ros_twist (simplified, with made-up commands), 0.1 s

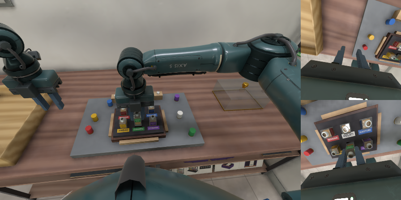R 401 8 105, 0 0 -100, 0 -100 0, 25. L 429 278 161, 1 1 -100, -1 -100 -1, 36. Base. Camera 110 -8 478, 70 -7 -71, -10 -99 0

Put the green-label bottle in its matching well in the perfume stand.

right_twist: {linear: {x: 0.001, y: -0.001, z: -0.011}, angular: {x: 0.00, y: 0.00, z: 0.00}}
right_gripper: {position: 0.000}
left_twist: {linear: {x: 0.000, y: 0.000, z: 0.000}, angular: {x: 0.00, y: 0.00, z: 0.00}}
left_gripper: {position: 0.036}
cmd_vel: {linear: {x: 0.000, y: 0.000}, angular: {z: 0.00}}
